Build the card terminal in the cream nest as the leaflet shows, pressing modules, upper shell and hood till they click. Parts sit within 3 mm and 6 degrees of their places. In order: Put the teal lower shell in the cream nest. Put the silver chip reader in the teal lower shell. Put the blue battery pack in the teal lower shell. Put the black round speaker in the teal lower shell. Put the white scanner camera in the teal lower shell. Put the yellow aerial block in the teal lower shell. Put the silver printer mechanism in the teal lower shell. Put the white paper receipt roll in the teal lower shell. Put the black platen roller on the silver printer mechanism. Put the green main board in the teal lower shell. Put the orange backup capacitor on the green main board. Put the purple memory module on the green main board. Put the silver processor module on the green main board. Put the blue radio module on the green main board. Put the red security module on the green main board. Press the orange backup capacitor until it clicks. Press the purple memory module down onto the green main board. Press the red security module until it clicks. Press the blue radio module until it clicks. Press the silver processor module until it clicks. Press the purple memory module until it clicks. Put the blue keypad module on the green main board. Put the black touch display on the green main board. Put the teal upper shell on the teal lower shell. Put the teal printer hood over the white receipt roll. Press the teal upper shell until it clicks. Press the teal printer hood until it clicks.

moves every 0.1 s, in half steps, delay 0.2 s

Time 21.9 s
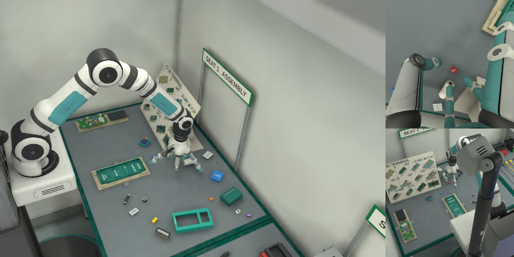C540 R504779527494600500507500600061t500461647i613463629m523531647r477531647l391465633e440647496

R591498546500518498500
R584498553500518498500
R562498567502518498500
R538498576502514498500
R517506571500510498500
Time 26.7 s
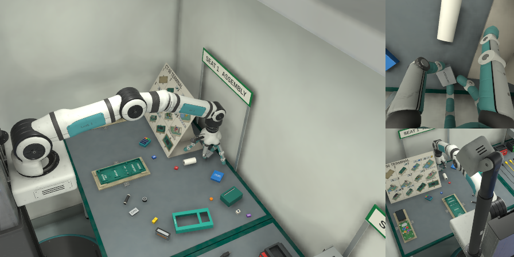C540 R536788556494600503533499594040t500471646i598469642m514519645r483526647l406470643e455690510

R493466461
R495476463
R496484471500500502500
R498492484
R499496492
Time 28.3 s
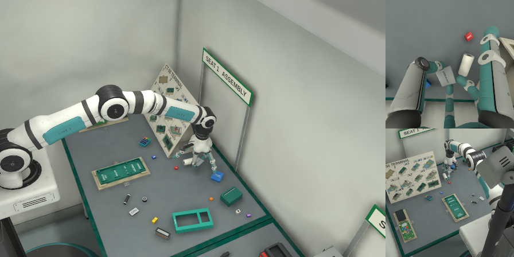C540 R522778530494600503533499594040t500470647i598469642m514519645r481525647l406469643e441676489

Rt500506498r504493497l500501501
hold
hold
hold
hold
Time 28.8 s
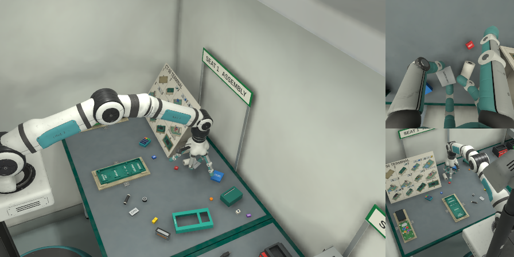C540 R520780529494600503533500595040t500470647i598469642m514519645r482525647l406469643e439677486

hold
R484498496500496500500
R467496492500490500500
R443494488500482500500
R423496486500474500500
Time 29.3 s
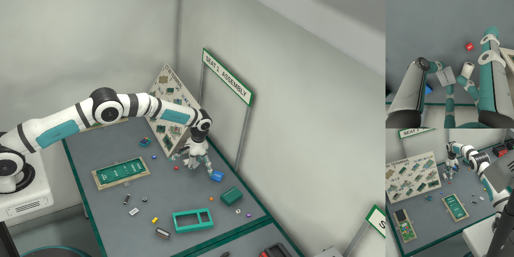C540 R519779528494600503532500595040t500470647i598469642m514519645r482525647l406470643e438675486

R407496484500470500500
R400494481500468500500
R398494481500468500500
R398496481500466500500
R398496481498466500500
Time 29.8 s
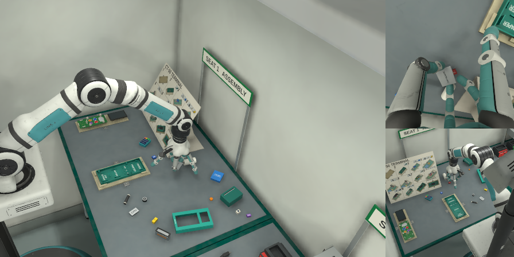C540 R497778524494600501508499600040t500470647i598469642m514519645r482525647l406470643e428655485

R398496481498468502500
R398496481500468502500
R400496479500466500500
R400496481500466500500
R398496481500468502500
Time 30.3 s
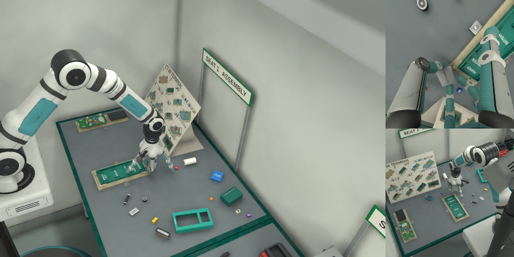C540 R469778519495600499476500597040t500470647i598469642m514519645r482525647l406470643e414640483

R398496481500468502500
R400496481500466500500
R402498481500468500500
R406500482500470500500
R419504483500474500500
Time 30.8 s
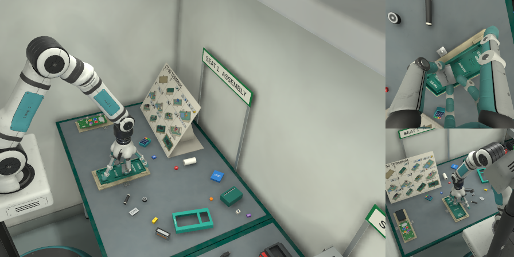C540 R441777514496600497446500584040t500470647i598469642m514519645r482525647l406470643e400629480

R435508485500480502500
R459510491502486502500
R479512493502492500500
R491508495
R496502497500500502500
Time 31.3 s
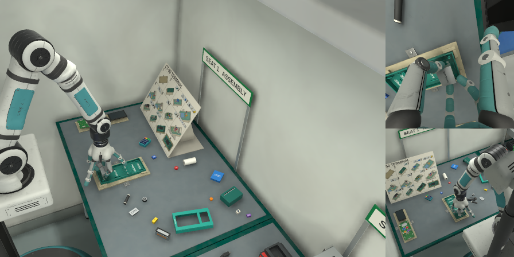C540 R422779510497600496430500571040t500470647i598469642m514519645r482525647l406470643e392625480

hold
hold
R502500498
R504502499500498500500
R502502498
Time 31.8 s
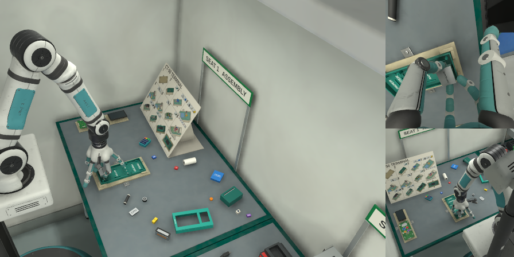C540 R421780510496600496428500570040t500470647i598469642m514519645r482525647l406470643e392626480

R500502498
R500502498
R500504498
R498508498
R498512498
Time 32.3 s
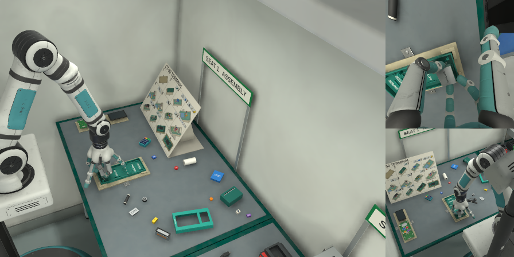C540 R421781510496600496428500569040t500470647i598469642m514519645r482525647l406470643e393627481

R498516498
R501516496
R500512498
R500506498
R500504498
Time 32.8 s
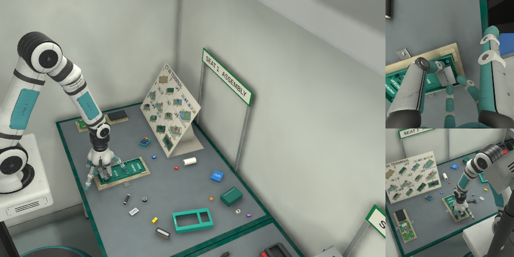C540 R421785510496600496428500569040t500470647i598469642m514519645r482525647l406470643e396629484

hold
hold
R500496498
R500490498
R500484498
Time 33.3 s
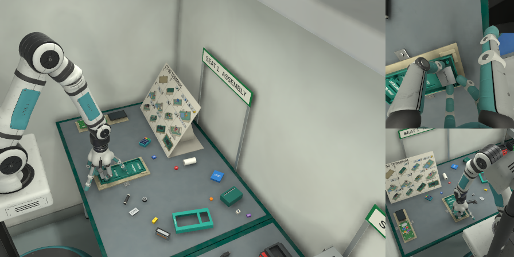C540 R421786510496600496428499569039t500470647i598469642m514518644r482525647l406470643e396629484

R500480498
R499480496
R499484496
hold
hold
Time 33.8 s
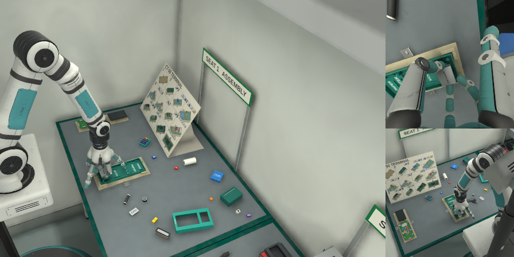C540 R421782510496600496428500569040t500470647i598469642m514519645r482525647l406470643e394627482

hold
R500500500500500502500
R500502500498500502500
R498508498
R498514498
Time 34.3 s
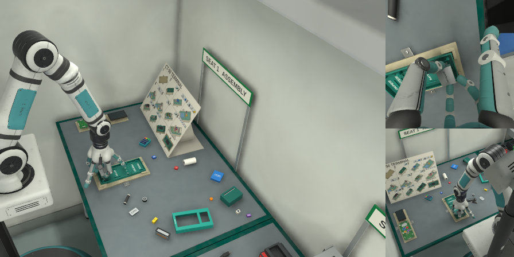C540 R421781510495600496428499569040t500470647i598469642m514519645r482525647l406470643e393627481

R498516498
R500516498
R500512498
R498506498
R500504498
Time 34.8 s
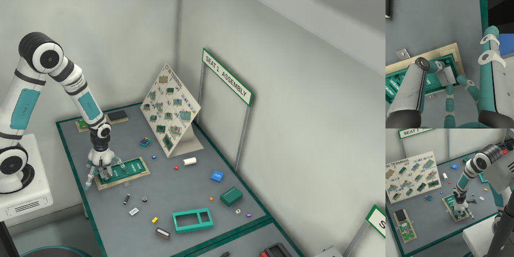C540 R421786510495600495428500569040t500470647i598469642m514519645r482525647l406470643e396629484

hold
hold
R501496496
R501490496
R500484498
R498480498
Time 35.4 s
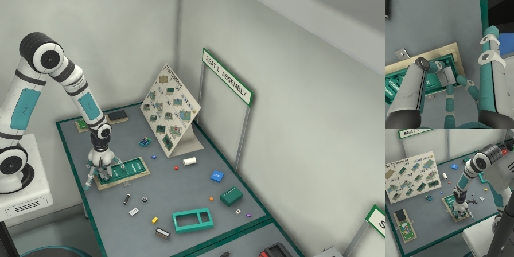C540 R421786510495600495428500569040t500470647i598469642m514519645r482525647l406470643e396629484

R498482498
R500484498
hold
hold
R498498498
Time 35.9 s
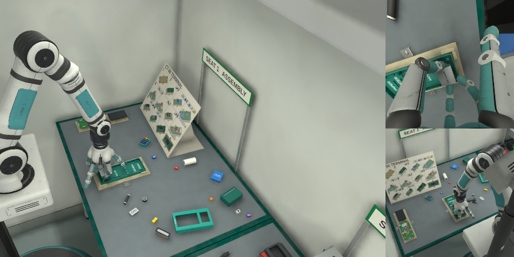C540 R421781510495600495428500569040t500470647i598469642m514519645r482525647l406470643e394627482

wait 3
R500500498
R501502496502500500500
R501508496
R499514496
R498518498
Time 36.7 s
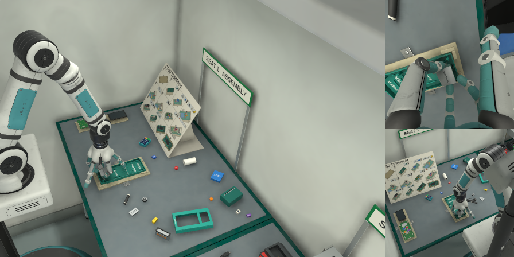C540 R421782510495600496428500569040t500470647i598469642m514519645r482525647l406470643e394627482

R500516498
R500510498
R500506498
R500504498
hold
